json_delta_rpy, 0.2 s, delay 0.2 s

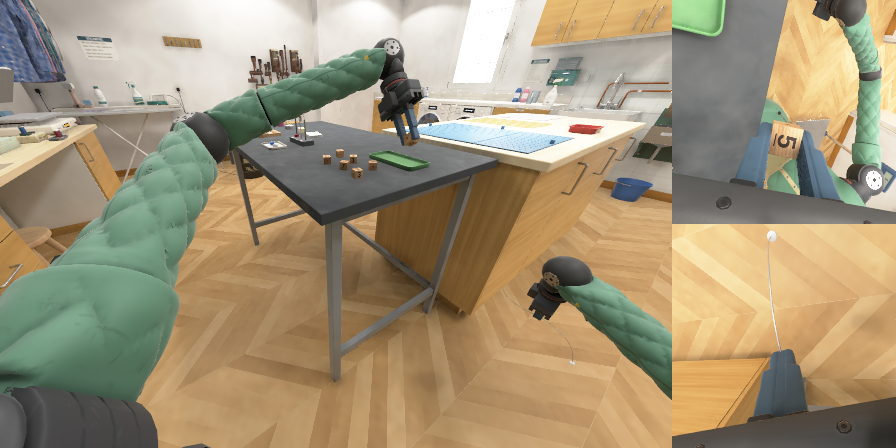R 795 -367 504, 21 -16 -96, -82 50 -27, 0. L 781 98 995, -34 -45 -82, -44 -70 56, 24. Camera 144 34 1109, 78 34 -52, 39 -92 0

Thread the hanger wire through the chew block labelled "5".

{"right": {"position": {"x": -0.5, "y": 7.1, "z": 42.2}, "rotation": {"roll": -2.0, "pitch": -3.5, "yaw": 7.3}}, "left": {"grip": 0.00}}
